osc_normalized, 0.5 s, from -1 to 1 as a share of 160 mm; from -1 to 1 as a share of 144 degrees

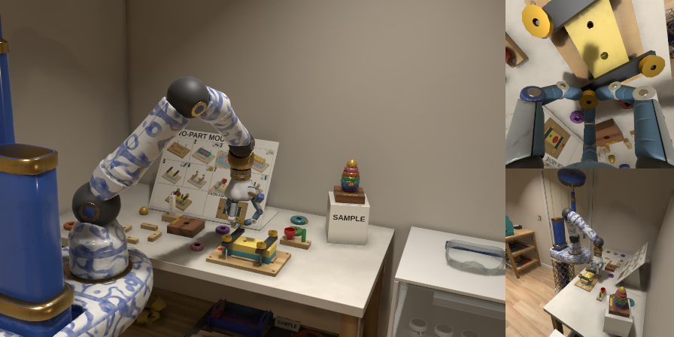R 441 -208 78, 1 0 -100, -52 85 -1, 22, tips 0 -20 132, 16 8 132, -16 9 133. Base. Camera -926 -797 708, 89 36 -29, 39 -92 4

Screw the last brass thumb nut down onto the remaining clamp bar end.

[0.001, 0.001, -0.058, 0.000, 0.000, 0.000, 0.90, 0.000, 0.000, 0.000, 0.000, 0.000, 0.000, 0.000, 0.000, 0.000, 0.000, 0.000, 0.000]
